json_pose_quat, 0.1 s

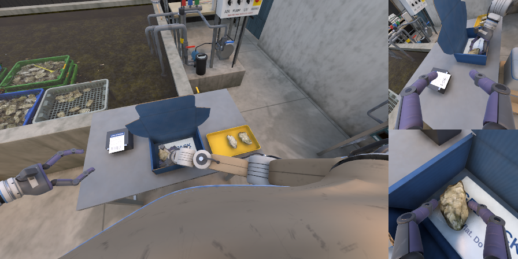R 363 69 36, 44 43 -79, 70 -71 0, 61, tips 0 -39 146, 0 38 147. L 331 333 251, 49 -70 -53, -87 -39 -29, 64, tips 0 41 146, 0 -39 147. Base. Camera 80 -14 720, 51 -14 -85, -26 -97 0
{"right": {"position": [0.363, 0.069, 0.036], "rotation": [0.124, -0.875, -0.358, -0.302], "gripper": 0.061, "thumb": [0.000, -0.039, 0.146], "index": [0.000, 0.038, 0.147]}, "left": {"position": [0.331, 0.333, 0.251], "rotation": [0.147, 0.692, -0.532, 0.464], "gripper": 0.064, "thumb": [0.000, 0.041, 0.146], "index": [0.000, -0.039, 0.147]}, "base": [0.000, 0.000, 0.000]}

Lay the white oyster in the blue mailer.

{"right": {"position": [0.363, 0.068, 0.043], "thumb": [0.000, -0.038, 0.146]}, "left": {"thumb": [0.000, 0.040, 0.146], "index": [0.000, -0.040, 0.147]}}
